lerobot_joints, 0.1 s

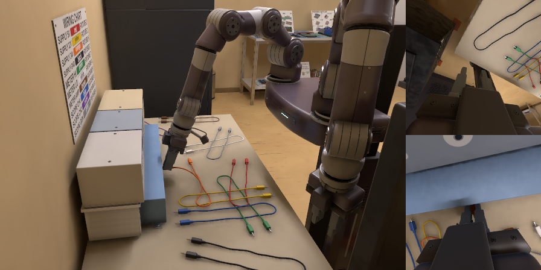R joints -23 49 29 82 -69 8 91, 506 -24 851, 33 0 -95, 0 -100 0, 11. L joints 61 22 30 107 -1 33 -36, 198 446 956, -10 -17 -98, 41 -90 12, 32. Torso joints 774. Base. Camera 552 933 1415, -15 -89 -43, -99 16 1
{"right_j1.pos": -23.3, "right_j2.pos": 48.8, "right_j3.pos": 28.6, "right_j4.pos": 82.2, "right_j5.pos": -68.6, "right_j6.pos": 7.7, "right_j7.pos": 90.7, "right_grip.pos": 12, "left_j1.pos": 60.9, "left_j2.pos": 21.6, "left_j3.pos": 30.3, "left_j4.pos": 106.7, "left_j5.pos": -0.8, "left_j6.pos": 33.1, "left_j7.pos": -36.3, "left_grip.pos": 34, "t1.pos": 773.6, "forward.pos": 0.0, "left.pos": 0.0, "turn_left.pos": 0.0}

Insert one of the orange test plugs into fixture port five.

{"right_j1.pos": -23.5, "right_j2.pos": 46.2, "right_j3.pos": 34.1, "right_j4.pos": 78.3, "right_j5.pos": -71.6, "right_j6.pos": 8.3, "right_j7.pos": 94.0, "right_grip.pos": 0, "left_j1.pos": 60.8, "left_j2.pos": 21.6, "left_j3.pos": 30.3, "left_j4.pos": 106.6, "left_j5.pos": -0.9, "left_j6.pos": 33.2, "left_j7.pos": -36.2, "left_grip.pos": 34, "t1.pos": 773.4, "forward.pos": 0.0, "left.pos": 0.0, "turn_left.pos": 0.0}
